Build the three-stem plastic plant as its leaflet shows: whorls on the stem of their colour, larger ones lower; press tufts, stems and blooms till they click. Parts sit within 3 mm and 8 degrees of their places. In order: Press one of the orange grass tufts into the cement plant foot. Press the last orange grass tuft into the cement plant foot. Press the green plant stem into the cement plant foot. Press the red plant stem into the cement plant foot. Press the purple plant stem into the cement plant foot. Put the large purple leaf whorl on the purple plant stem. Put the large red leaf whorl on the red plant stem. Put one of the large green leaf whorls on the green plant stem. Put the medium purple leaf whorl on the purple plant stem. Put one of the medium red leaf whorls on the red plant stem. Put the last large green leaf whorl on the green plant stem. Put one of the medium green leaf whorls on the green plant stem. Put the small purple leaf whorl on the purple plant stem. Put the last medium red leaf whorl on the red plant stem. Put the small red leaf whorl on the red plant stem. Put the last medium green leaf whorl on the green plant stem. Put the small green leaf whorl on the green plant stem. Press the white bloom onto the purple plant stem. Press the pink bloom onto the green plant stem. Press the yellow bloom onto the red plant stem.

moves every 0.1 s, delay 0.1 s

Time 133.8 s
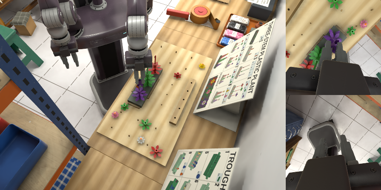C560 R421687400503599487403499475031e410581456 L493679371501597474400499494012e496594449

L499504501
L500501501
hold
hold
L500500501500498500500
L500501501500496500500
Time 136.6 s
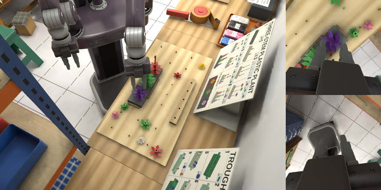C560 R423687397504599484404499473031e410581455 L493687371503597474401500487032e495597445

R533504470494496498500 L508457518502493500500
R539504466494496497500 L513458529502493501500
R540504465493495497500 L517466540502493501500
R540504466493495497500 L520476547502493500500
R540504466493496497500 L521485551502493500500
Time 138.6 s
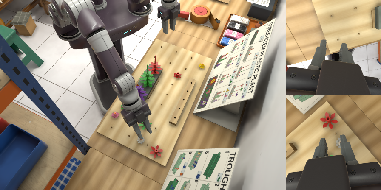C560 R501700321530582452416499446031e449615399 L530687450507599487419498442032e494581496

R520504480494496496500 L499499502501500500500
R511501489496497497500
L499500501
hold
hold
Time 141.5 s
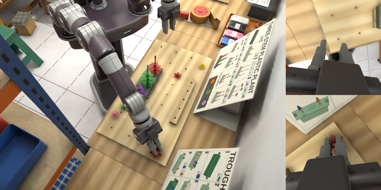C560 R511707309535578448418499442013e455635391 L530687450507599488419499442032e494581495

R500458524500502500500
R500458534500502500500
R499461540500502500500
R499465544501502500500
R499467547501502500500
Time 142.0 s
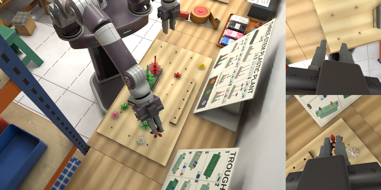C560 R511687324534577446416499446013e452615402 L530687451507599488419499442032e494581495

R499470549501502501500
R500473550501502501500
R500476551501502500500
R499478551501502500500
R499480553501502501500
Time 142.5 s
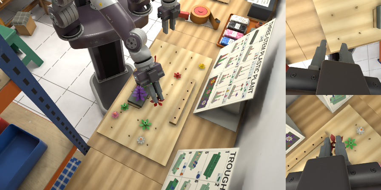C560 R512672349532577445414499449013e447598420 L530687450507599488419499442032e494581495

R499482554501503501500
R499486555
R499489555501502500500
R499494556501502501500
R499498556501502501500
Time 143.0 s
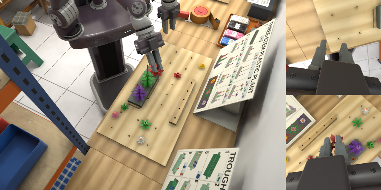C560 R512664377530577443412499453013e441589437 L530687451507599488419499442032e494581495

R499505554501502500500
R499512551501503500500
R499517540
R499518527501502501500
R499516514
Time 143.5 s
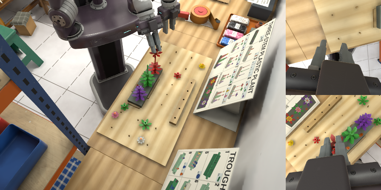C560 R513669402527577442410499456013e439588447 L530687451507599488419499442032e494581495

R499511505
R499505501
hold
hold
R500499499500500499500
R500499497
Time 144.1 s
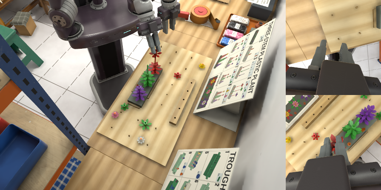C560 R513673404526577442410499457013e441590448 L530687451507599488419499442032e494581495

R499500497500500499500
R499501499
R499504500
R499505500
R499504500
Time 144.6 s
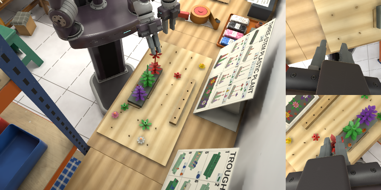C560 R513674403527577442410500457013e441590447 L530687451507599488419499442032e494581495

hold
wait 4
R499499499
hold
hold
hold
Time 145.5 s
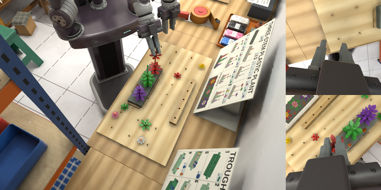C560 R513675403527577442410500457013e442591447 L530687451507599488419499442032e494581495

R499510500
R499522500e512505498 Le500501500
R499528500e514508497
R499528500e514510497
R499520500 Le501499500
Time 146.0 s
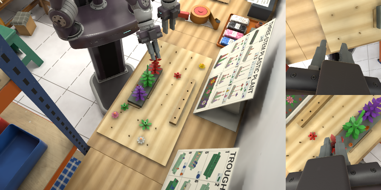C560 R513684403527577442410500457013e446593447 L530687451507599488419499442032e494581496

R499510500500499499519
R499504500
R499501500501500500500
hold
hold
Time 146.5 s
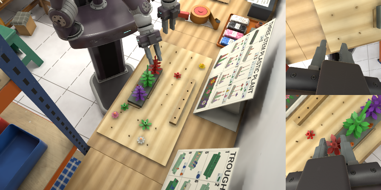C560 R513688403528577443410500457032e449595446 L530687451507599488419499442032e494581495

hold
R499489500
R500477500
R503466500501498500500
R508462500502496501500
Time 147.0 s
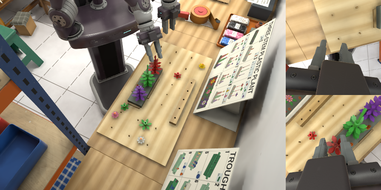C560 R513682403528577443410500456032e447593446 L530687451507599488419499442032e494581495

R515471500503491502500
R522487500505486504500
R528508500506484505500
R531524500505483504500
R530536499505483504500
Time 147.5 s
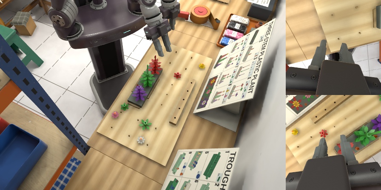C560 R524676403533584456421499439032e447590444 L530687451507599488419499442032e494581495

R527540500505483505500
R522541500505483505500
R518540500504482505500
R512532500503482505500
R506525501503484506500
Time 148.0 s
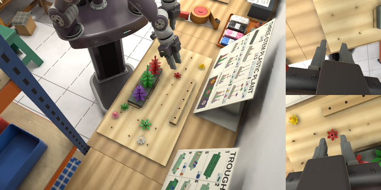C560 R536695403535590474441499419032e463602436 L530687451507599488419499442032e494581495

R502513501502490504500
hold
hold
hold
hold
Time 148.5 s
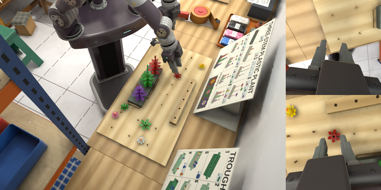C560 R538702403533593482454499411032e467607433 L530687451507599488419499442032e494581495

hold
R502508499
R504516497
R505519496
R505516497
R502511499
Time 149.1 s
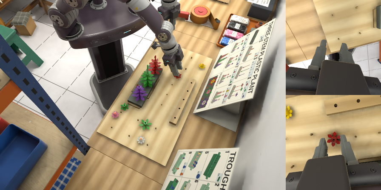C560 R540707402533593482454499411032e470611432 L530687451507599488419499442032e494581495

R501505500
hold
R499500500
R499499500500500499468
hold
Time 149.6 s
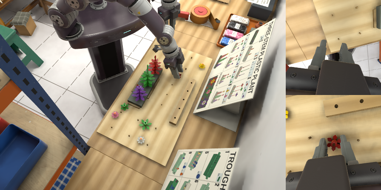C560 R541711401533593482454499411032e472614431 L530687451507599488419499442032e494581495

hold
hold
R499497500
R498488500
R497477500500502500500
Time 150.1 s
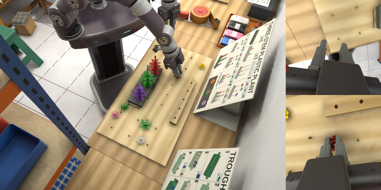C560 R541710401533593482454499411012e471614431 L530687451507599488419499442032e494581495

R492464501500504500500
R487456502500505501500
R481452502500505501500
R477452502500506501500
R472454502501506500500
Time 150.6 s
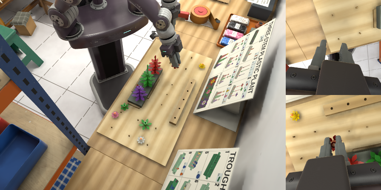C560 R535690402532592479448499415012e462602434 L530687451507599488419499442032e494581495

R468456502501506500500
R463462503500506501500
R461471503500506502500
R466487502500506501500
R474501502500506501500
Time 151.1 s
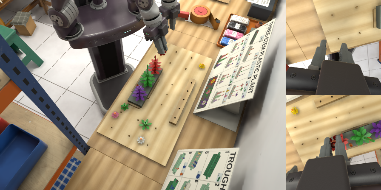C560 R518671404530592476439499421012e444589440 L530687451507599488419499442032e494581495

R484508501500504501500
R494508500
R499505500
hold
hold
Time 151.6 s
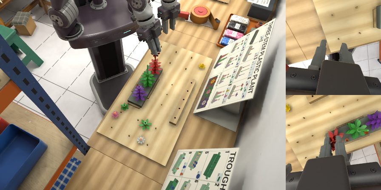C560 R513674404528593475435499424012e440587441 L530687451507599488419499442032e494581495

hold
R499501500
R500503500
R500505500
R499506500
hold
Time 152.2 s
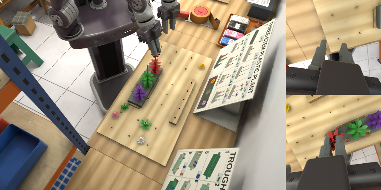C560 R513676404528593475435499424012e441587441 L530687451507599488419499442032e494581495

hold
R499499500
hold
R500501500
R500511500
R499520500
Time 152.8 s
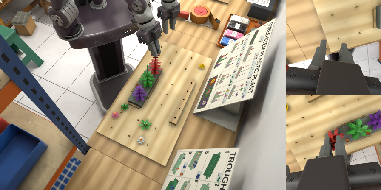C560 R513677404528593475435499424012e442588441 L530687451507599488419499442032e494581495

R499518500500500499500
R499511500500500499520
hold
hold
hold
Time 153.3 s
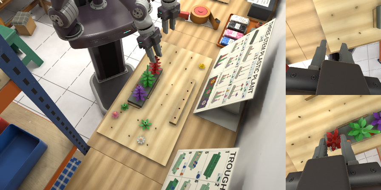C560 R513684404529592475435499424032e445590440 L530687451507599488419499442032e494581495

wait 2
R499488500500501501500
R498476498501503501500
R497465491501503501500
R495461482501503501500
R493470468501503502500
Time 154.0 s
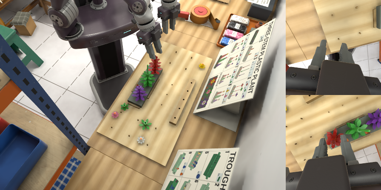C560 R512675402527593475433499426032e441588440 L530687451507599488419499442032e494581495

R491485457501503502500
R489501450501503502500
R489512448501503501500
R489520450501503501500
R489524452501503501500
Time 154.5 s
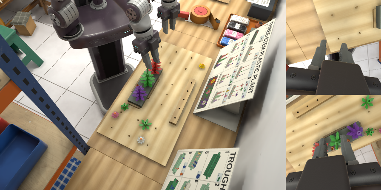C560 R507669381523594476429499429032e442589432 L530687451507599488419499442032e494581495

R490527454500503502500
R490530455500504502500
R490532457500504501500
R490534458500503501500
R491535461500503501500
